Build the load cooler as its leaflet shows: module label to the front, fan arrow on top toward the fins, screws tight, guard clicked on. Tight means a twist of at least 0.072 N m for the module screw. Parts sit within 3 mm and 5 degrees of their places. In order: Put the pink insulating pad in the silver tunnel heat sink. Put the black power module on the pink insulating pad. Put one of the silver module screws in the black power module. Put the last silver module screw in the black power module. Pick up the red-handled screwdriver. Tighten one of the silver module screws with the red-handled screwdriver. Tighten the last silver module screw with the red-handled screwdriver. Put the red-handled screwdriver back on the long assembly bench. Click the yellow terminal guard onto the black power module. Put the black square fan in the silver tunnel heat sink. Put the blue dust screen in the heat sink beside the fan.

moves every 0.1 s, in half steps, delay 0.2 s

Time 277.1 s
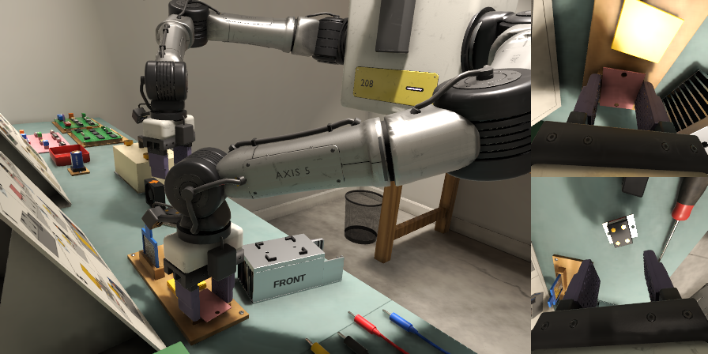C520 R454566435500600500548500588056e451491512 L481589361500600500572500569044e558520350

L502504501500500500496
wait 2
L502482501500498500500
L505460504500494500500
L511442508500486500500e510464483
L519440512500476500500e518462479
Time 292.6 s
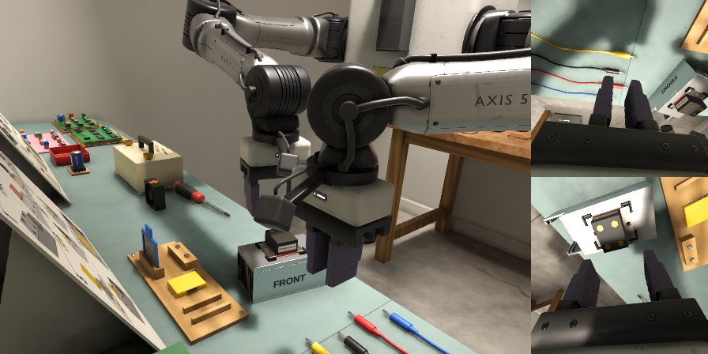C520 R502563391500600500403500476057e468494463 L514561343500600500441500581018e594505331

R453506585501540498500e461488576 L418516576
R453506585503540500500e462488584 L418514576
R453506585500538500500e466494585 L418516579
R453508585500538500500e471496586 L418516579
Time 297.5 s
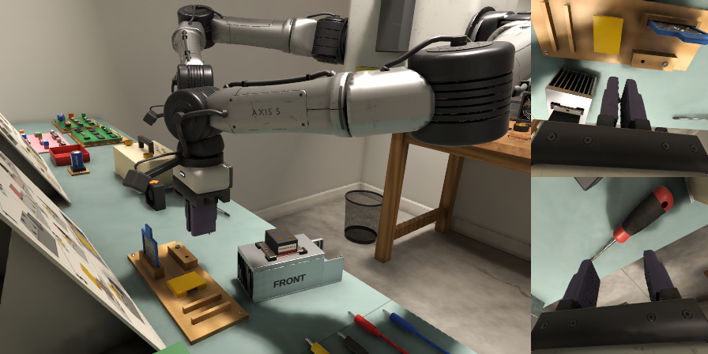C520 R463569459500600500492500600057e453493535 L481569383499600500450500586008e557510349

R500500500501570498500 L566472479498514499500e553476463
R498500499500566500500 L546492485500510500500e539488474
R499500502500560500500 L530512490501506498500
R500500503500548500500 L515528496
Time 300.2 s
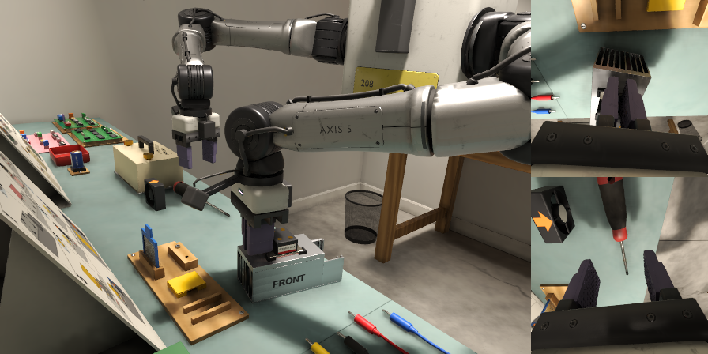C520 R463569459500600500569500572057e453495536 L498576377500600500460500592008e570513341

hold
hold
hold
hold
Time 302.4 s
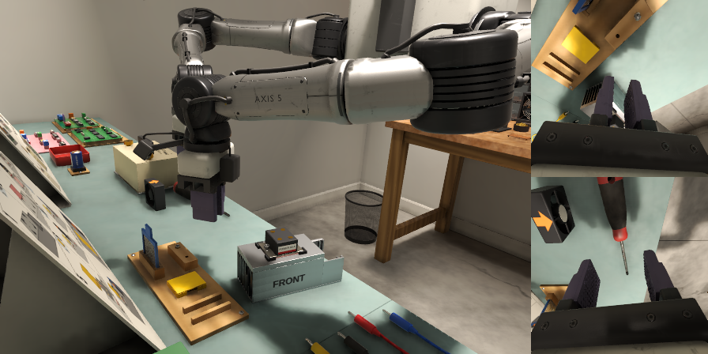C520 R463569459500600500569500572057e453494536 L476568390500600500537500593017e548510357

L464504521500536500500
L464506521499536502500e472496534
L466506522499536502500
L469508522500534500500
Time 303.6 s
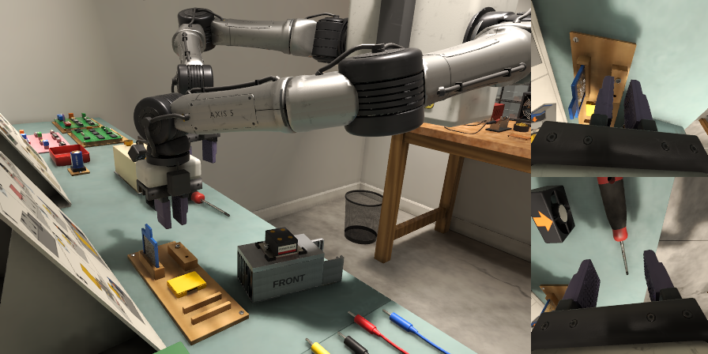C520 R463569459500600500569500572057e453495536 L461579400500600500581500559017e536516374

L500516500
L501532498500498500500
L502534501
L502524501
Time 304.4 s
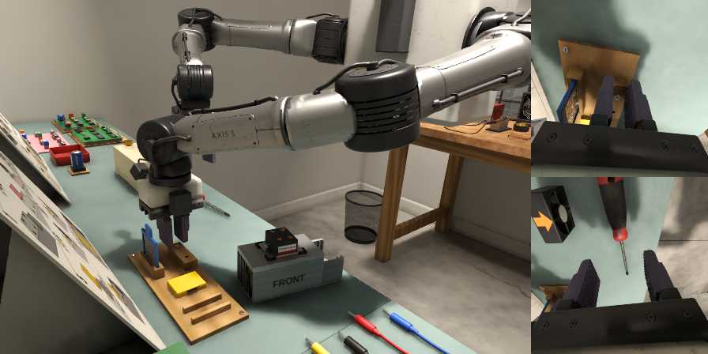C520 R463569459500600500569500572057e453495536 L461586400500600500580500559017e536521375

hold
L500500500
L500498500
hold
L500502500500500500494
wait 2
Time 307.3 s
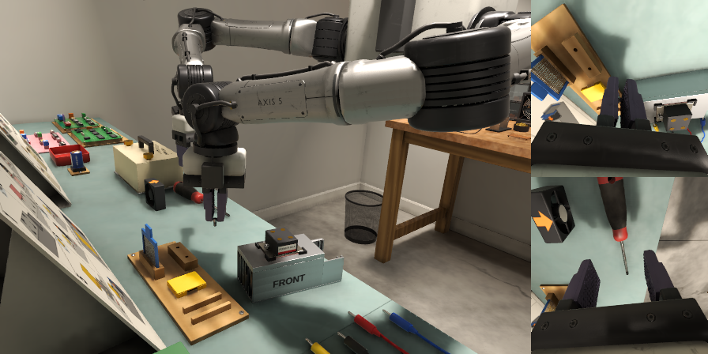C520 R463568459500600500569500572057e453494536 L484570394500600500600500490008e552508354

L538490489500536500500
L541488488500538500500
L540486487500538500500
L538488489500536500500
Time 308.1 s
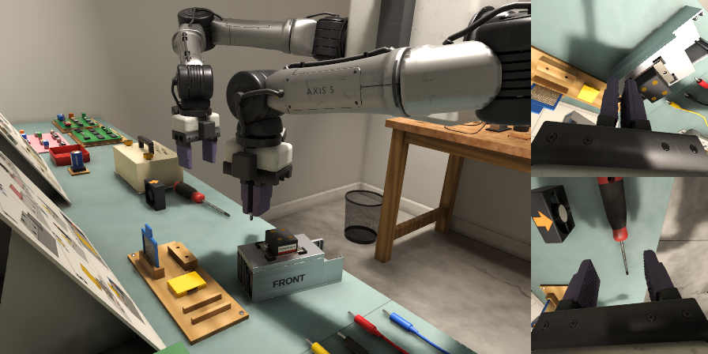C520 R463569459500600500569500572057e453494536 L500565390500600500582500442008e565504343

L538488489500538500500
L538488489500536500500
L538490489501536498500
L537492490501534498500
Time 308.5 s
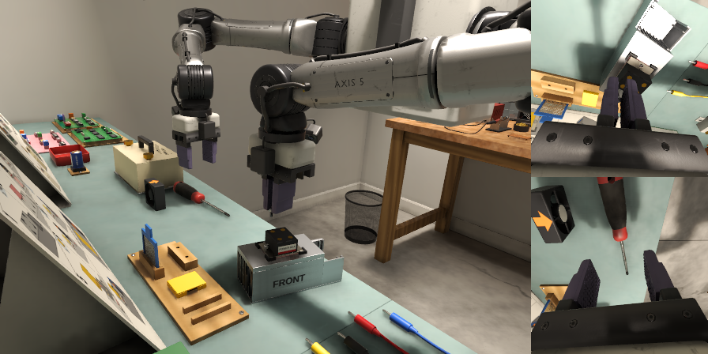C520 R463569459500600500569500572057e453494536 L508562387499600500563500422008e572501339

L533496490500532500500
L526508492500524500500
L518518496498516499500
L510530497498508499500
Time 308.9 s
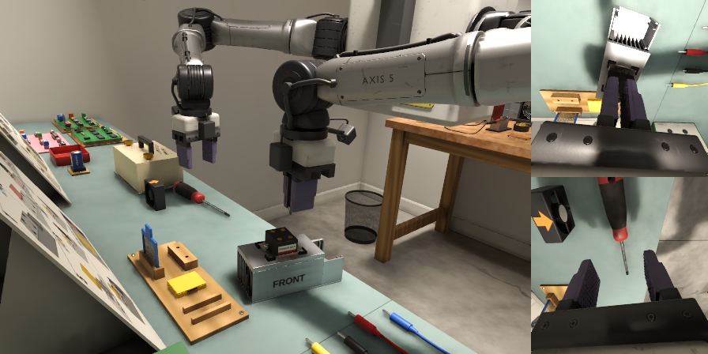C520 R463569459500600500569500572057e453494536 L515562385499600500543500410008e579501336

L503536500
L500526500
hold
hold
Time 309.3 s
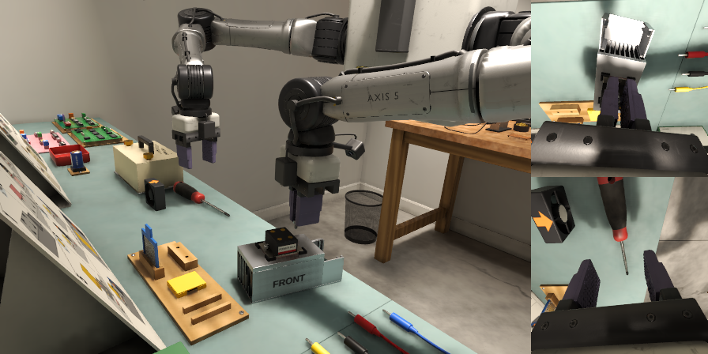C520 R463569459500600500569500572057e453494536 L516568385500600499540499408008e579504336

hold
L500516497502502501500
L498532496502504501500
L500532497
L500522500500502500500
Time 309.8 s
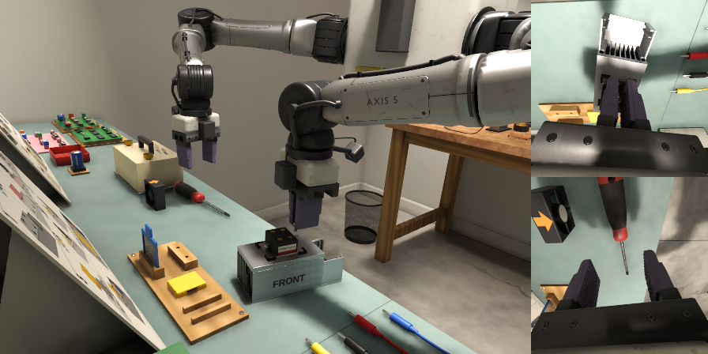C520 R463569459500600500569500572057e453494536 L516570385500600500539500408008e579506336

hold
hold
L500500500
hold
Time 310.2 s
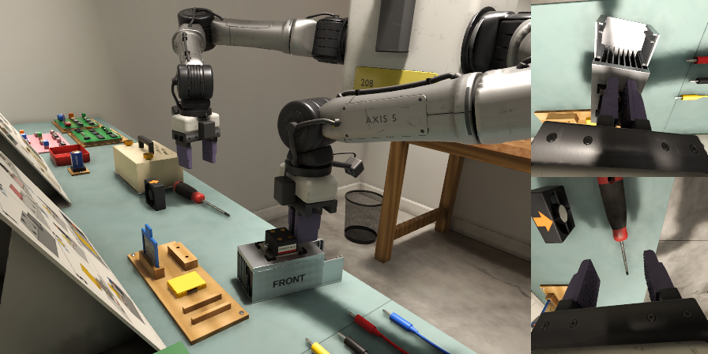C520 R463569459500600500569500572057e453494536 L516574384500600500538500408008e579508336

hold
L500504500
L500508500
hold
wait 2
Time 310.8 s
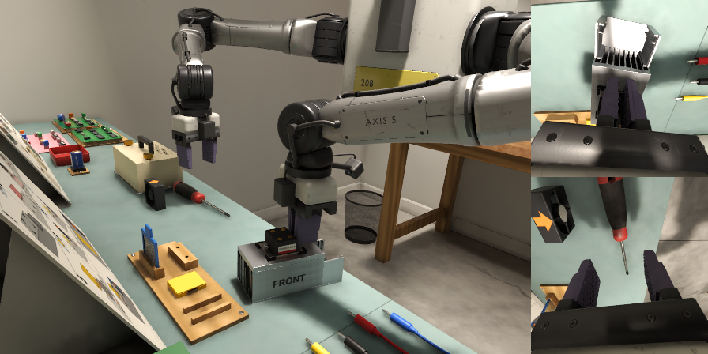C520 R463569459500600500569500572057e453494536 L516575385500600500538500408008e579509336

L498500499500500500509
hold
hold
hold
hold
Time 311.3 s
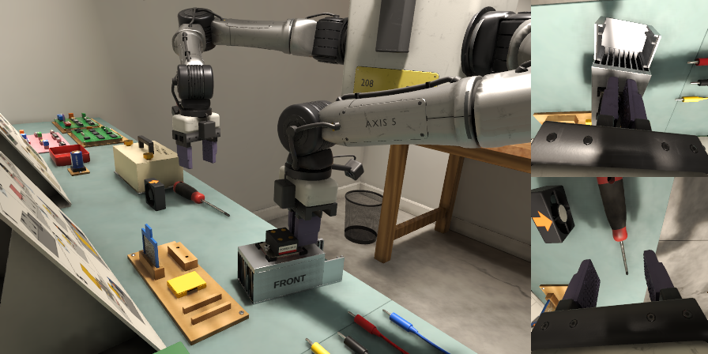C520 R463569459500600500569500572057e453494536 L516576385500600500538500408008e579509336

hold
hold
hold
R500516500 L499474502500498500500
R500532500 L496448499500492500540e500466497
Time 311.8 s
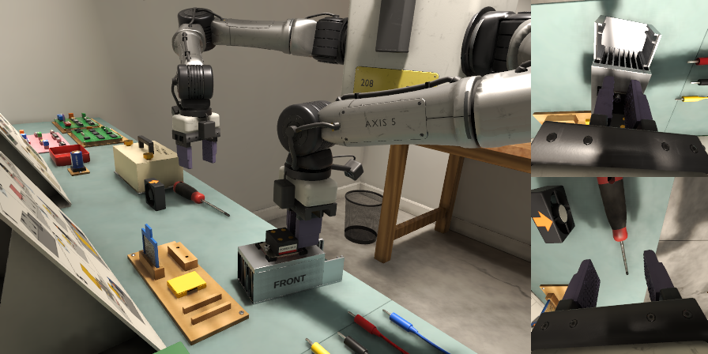C520 R463569459500600500569500572057e453494536 L516576384500600500538500408017e579509336

R500538500 L488430496500482500540
R498530499 L481428496500470500540
R500518500 L475428496500464500539
L474432495500462500500
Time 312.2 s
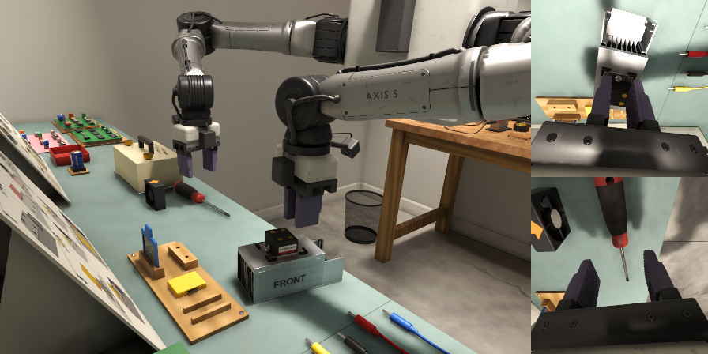C520 R463575459500600500569500572057e452498534 L514562384499600500550500413030e578501336

L473432492501460498500
L475434494501460498500
L475434494500462500500e490460507
L476440495500466500500
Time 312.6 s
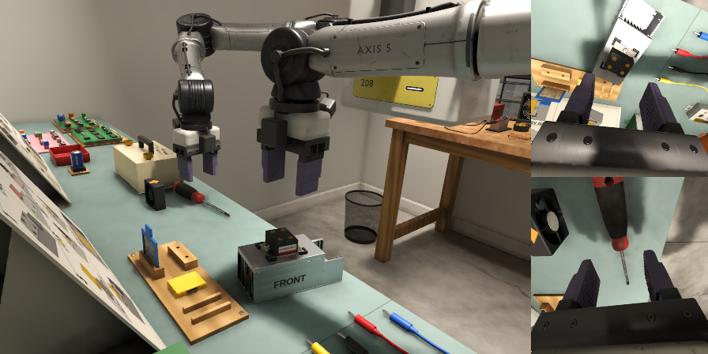C520 R463576459500600500569500572057e452498534 L508546382500600501575500434060e576495337

L481450496500472500500
L487466498500480500500
L493482500500488500500
hold
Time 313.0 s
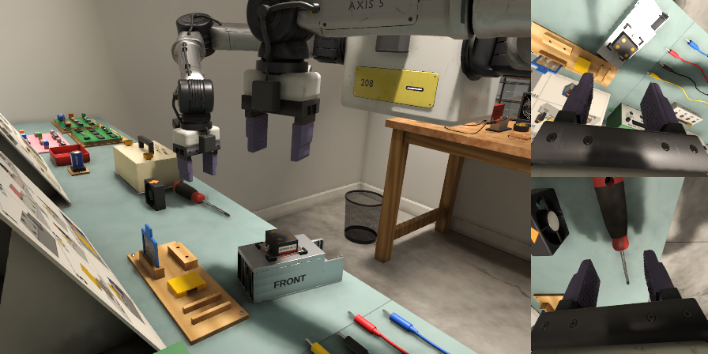C520 R463576459500600500569500572057e452498534 L504537382500600501585501448060e574488339

hold
hold
R494520505e500502497
R489538512500502500500
R490546513
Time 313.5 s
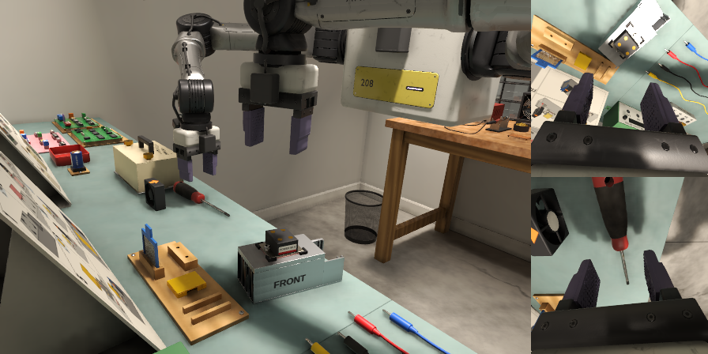C520 R463576459500600500569500572057e452498534 L504536382500600501586501450060e574488339

R492542511
R492538507
R495534504
R499532502
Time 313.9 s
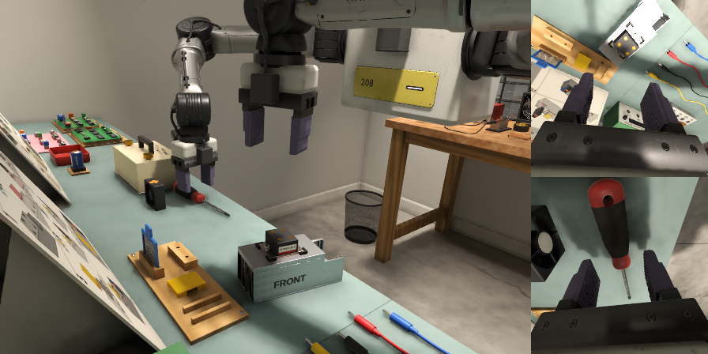C520 R460587462500600500570500572057e452503534 L504537382500600501586501450060e574488339

R500530500
R500520500
hold
hold
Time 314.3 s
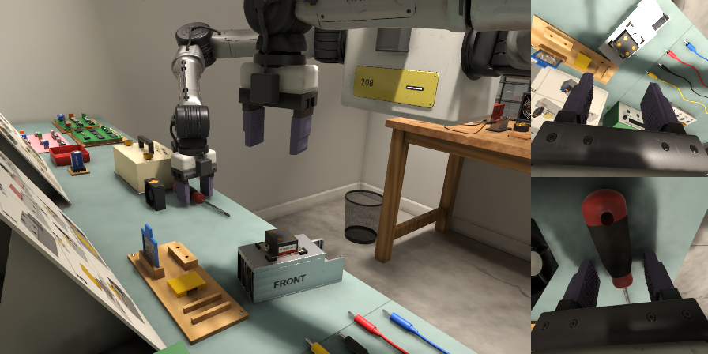C520 R460592462500600500570500572057e452506533 L504536382500600501586500450060e574488339

hold
R500498500500502500493
hold
R500500500
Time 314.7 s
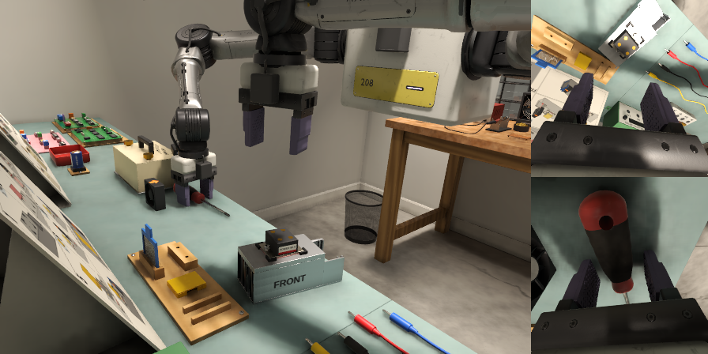C520 R460593462500600500570500571057e452506533 L504536382500600501586501450060e574488339

hold
R500500500500500500493
hold
R500500500500500500493
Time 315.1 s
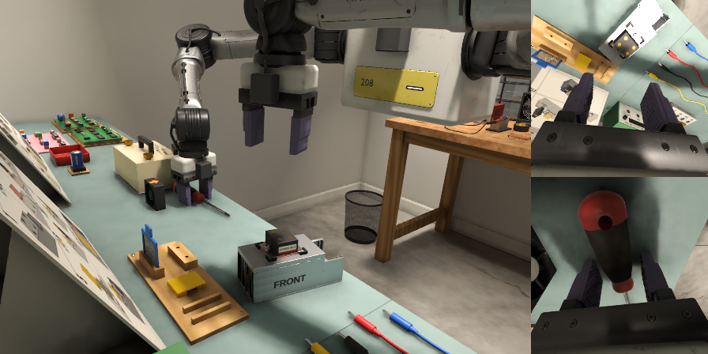C520 R460593462500600500570500571043e452506533 L504536382500600501586501450060e574488339

hold
R500500500500500500493
hold
R500500500500500500493
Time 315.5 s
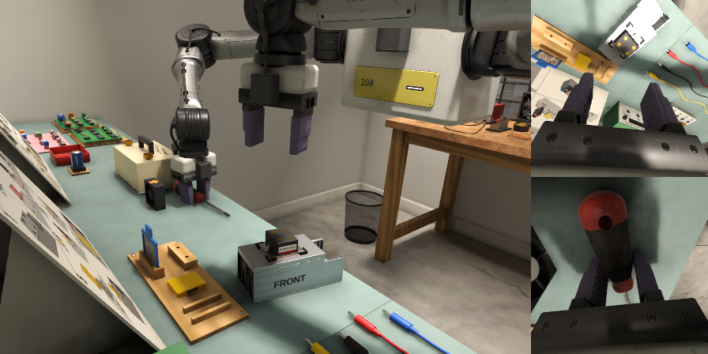C520 R460593462500600500570500571032e452506533 L504536382500600501586501450060e574488339

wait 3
R501480498502496501500
R501460496502492501500e498474499
R503454490502486504500e497468490
R504460485505478506500
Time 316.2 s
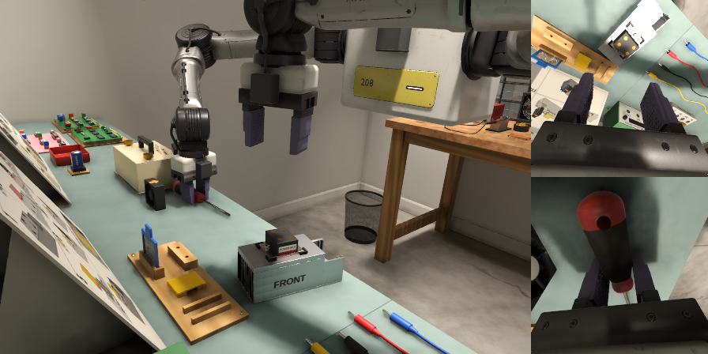C520 R461590462500600500569500572031e452504533 L504537382500600501586500450060e574488339

R506466479507470508500
R506470475507464508500
R506474475506462509500
R506476475504464511500
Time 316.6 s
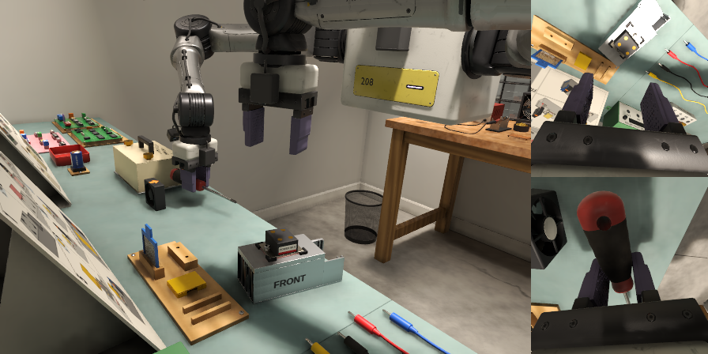C520 R461582458495600504555500584031e451499528 L504537381500600501586500450060e574488339

R506478475504464511500
R506476475504464511500
R506476475505464514500e498474469
R506478475504466515500e500472467
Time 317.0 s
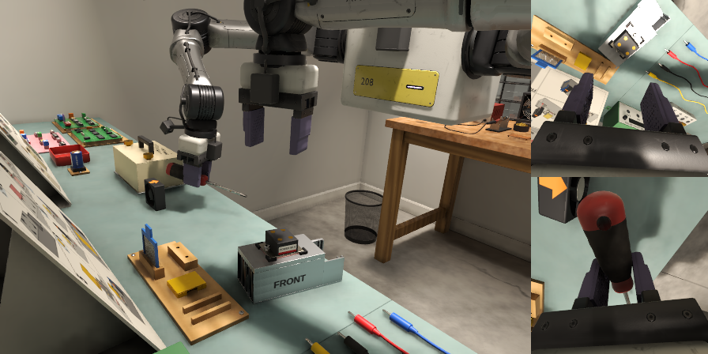C520 R463576452485599504527500596031e451495522 L504536382500600501586500450060e574488339

R506478472501466516500 L498500503500492500500
R506478472501466516500 L497498508500484500500
R505476474500466517500 L496498512500474500500
R506478472498466519500 L494500515500468500500
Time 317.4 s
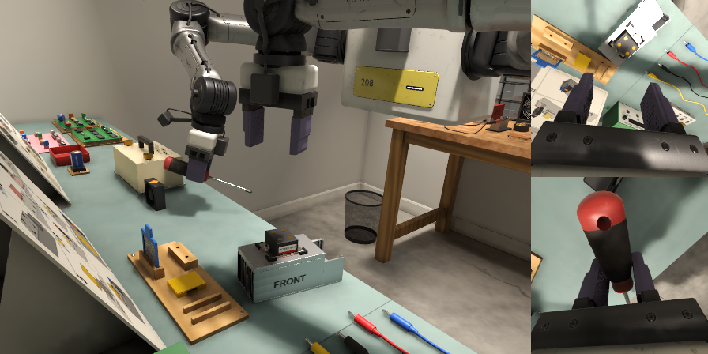C520 R465571447473596500501500600031e451490515 L504536382500600501589500455060e573488339

R506478472498466519500 L492500517500464500500
R506478472497468520500 L494500518500464500500
R506478472494468521500e504482478 L494500518500464500500e488490509
R507478470494470521500 L494500518500462500500
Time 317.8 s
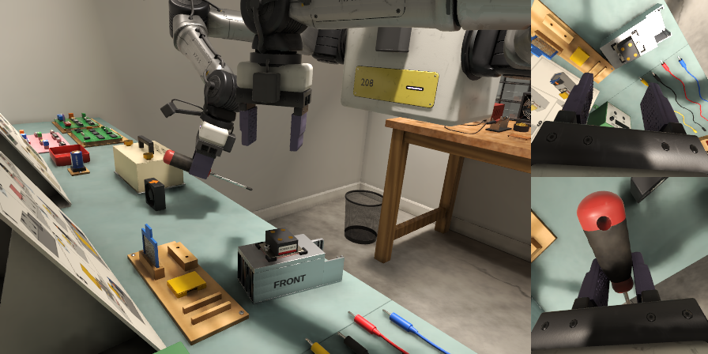C520 R466567441460591490477500597031e452487511 L502536386500600500598500478060e570487341

R506478469492470521500 L492500517500462500500
R506478469490470523500 L494500515500464500500
R506480472489470522500 L495500516500464500500
R507480470488472523500 L494500518500462500500
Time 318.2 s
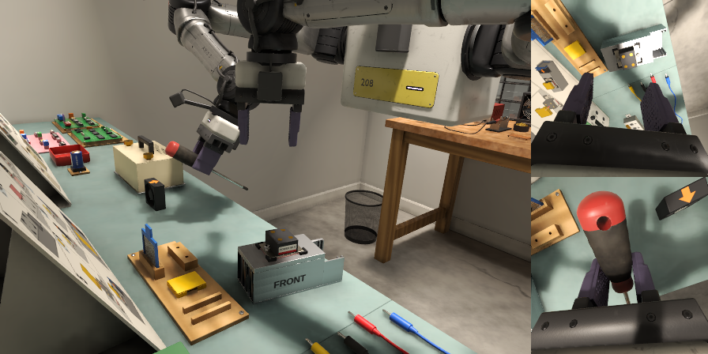C520 R467562434450583475455500589031e452485507 L501536389500600500600500506060e568486342

R507480470486474522500e502496491 L494500518500462500500
R507478470483474522500e501496496 L492500517500464500500
R507478470482474521500e500502500 L492500517500464500500
R509480472482474521500e499512502 L494500518500462500500
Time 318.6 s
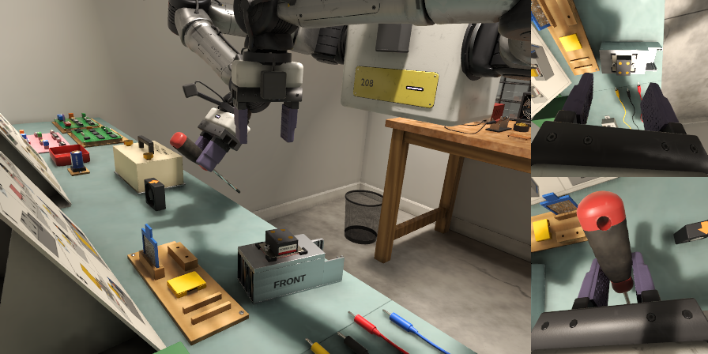C520 R469558429445572459440500580031e453484506 L500536392500600500595500530060e565486344

R509480472480476523500e494534511 L494500518500462500500
R509480472479478522500e494544515 L495500516500464500500
R509482472476478519500e495532514 L494500515500464500500
R509480472476476519500e497522510 L492498517500464500500
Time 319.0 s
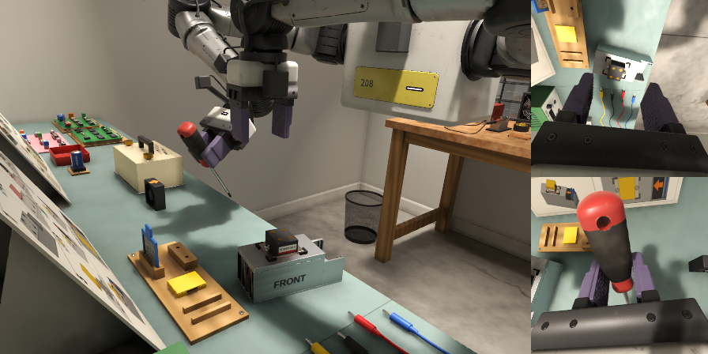C520 R470554422444556439427500568031e452490507 L498536396500600500583500555060e562484346

R510480473476476519500 L492498517500462500500
R510478473474476518500 L494500518502462501500e490490510
R512480471474476515500 L494502518502464501500
R510478473474476515500 L494500518500464500500
